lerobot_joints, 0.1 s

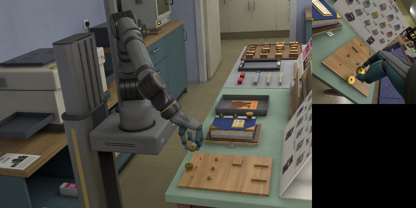R joints 74 12 19 112 40 40 -81, 362 -298 78, -1 0 -100, 100 -6 -1, 9, tips 13 24 104, 13 54 105, 6 37 54. Torso joints 503. Base. Camera 635 -1274 588, -34 88 -34, 94 32 -10
{"j1.pos": 74.3, "j2.pos": 12.3, "j3.pos": 19.0, "j4.pos": 112.5, "j5.pos": 40.1, "j6.pos": 39.5, "j7.pos": -81.0, "grip.pos": 11, "thumb_x.pos": 12.7, "thumb_y.pos": 24.1, "thumb_z.pos": 104.2, "index_x.pos": 12.7, "index_y.pos": 54.5, "index_z.pos": 105.0, "middle_x.pos": 5.7, "middle_y.pos": 36.9, "middle_z.pos": 54.2, "t1.pos": 503.0, "forward.pos": 0.0, "left.pos": 0.0, "turn_left.pos": 0.0}

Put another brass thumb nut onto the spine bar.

{"j1.pos": 73.5, "j2.pos": 16.7, "j3.pos": 23.9, "j4.pos": 104.7, "j5.pos": 35.3, "j6.pos": 60.2, "j7.pos": -100.9, "grip.pos": 0, "thumb_x.pos": 13.7, "thumb_y.pos": 36.6, "thumb_z.pos": 101.0, "index_x.pos": 14.7, "index_y.pos": 41.4, "index_z.pos": 101.0, "middle_x.pos": 5.7, "middle_y.pos": 37.4, "middle_z.pos": 53.2, "t1.pos": 503.0, "forward.pos": 0.0, "left.pos": 0.1, "turn_left.pos": 0.0}
